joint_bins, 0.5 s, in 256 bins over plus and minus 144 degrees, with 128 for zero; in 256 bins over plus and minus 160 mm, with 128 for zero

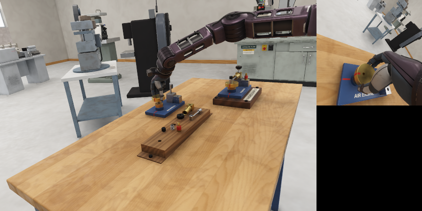R joints 94 32 -121 53 71 -64 90, 654 -340 78, 0 1 -100, 53 -85 -1, 51, tips 13 7 105, 21 71 105, 5 71 105, -9 36 47, -19 35 42. Torso joints 678. Camera 504 569 379, 16 -92 -35, -99 -13 -10

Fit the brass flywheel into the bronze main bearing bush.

127 128 128 127 128 129 128 114 128 128 128 128 128 128 128 128 128 128 128 128 128 128 128 128
